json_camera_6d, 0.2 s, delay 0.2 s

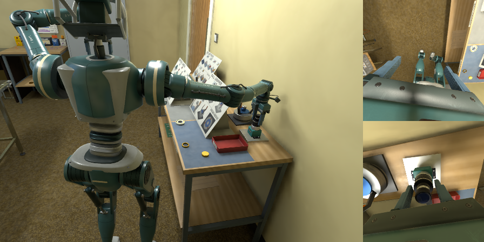R 436 -3 1196, -4 86 50, 25 49 -83, 55. L -442 -357 1127, -3 87 50, 100 7 -5, 110. Base. Camera 684, 3 -87 -50
{"right": {"position": [0.436, -0.003, 1.196], "rotation": [0.969, -0.094, 0.230, 0.247, 0.493, -0.834], "gripper": 0.055}, "left": {"position": [-0.442, -0.357, 1.127], "rotation": [0.081, -0.493, 0.866, 0.996, 0.070, -0.053], "gripper": 0.110}, "base": [0.000, 0.000, 0.000]}

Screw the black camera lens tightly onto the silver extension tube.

{"right": {"position": [0.436, -0.003, 1.196], "rotation": [0.942, -0.141, 0.303, 0.333, 0.483, -0.810], "gripper": 0.049}, "left": {"position": [-0.442, -0.357, 1.127], "rotation": [0.081, -0.493, 0.866, 0.996, 0.070, -0.053], "gripper": 0.110}, "base": [0.000, 0.000, 0.000]}
